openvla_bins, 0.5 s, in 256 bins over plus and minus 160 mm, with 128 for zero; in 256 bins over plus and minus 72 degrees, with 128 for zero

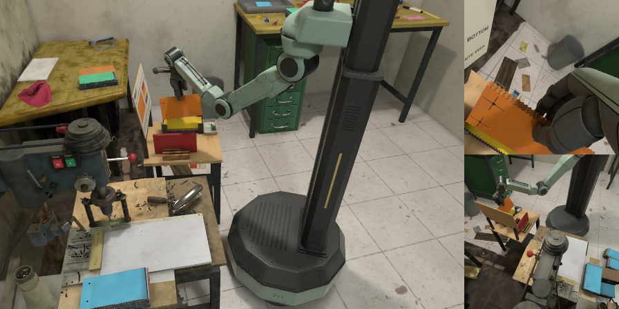R -273 -292 1759, 9 89 45, -10 -44 89, 7, tips 20 54 146, 30 80 149, 8 80 149, -13 52 68. Base. Camera 1561, 3 -79 -62

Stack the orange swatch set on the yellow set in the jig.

126 142 139 125 126 128 0 128 128 128 128 128 128 128 128 128 128 128 128 128 128 128
